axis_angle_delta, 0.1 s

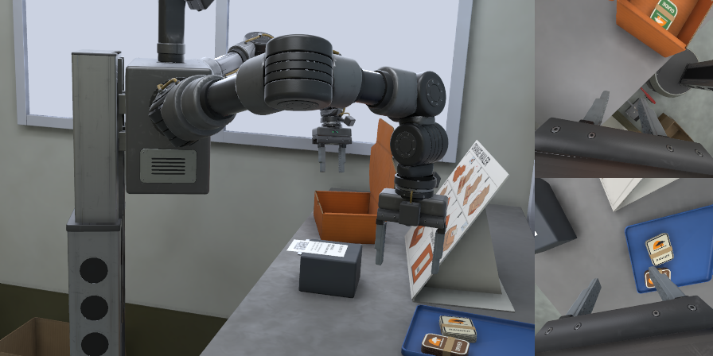R 453 -516 121, 0 1 -100, 88 -48 -1, 85. L 533 325 109, 0 -28 -96, -98 -17 5, 50. Base. Camera 33 -1552 500, 16 96 -22, 99 -15 4

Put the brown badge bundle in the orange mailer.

right position: 1.8 -4.8 -1.2; rotation: -0.13 -0.16 -0.98 2.4; gripper: 8.9
left position: 0.0 0.0 0.0
base: 0.0 0.0 0.0
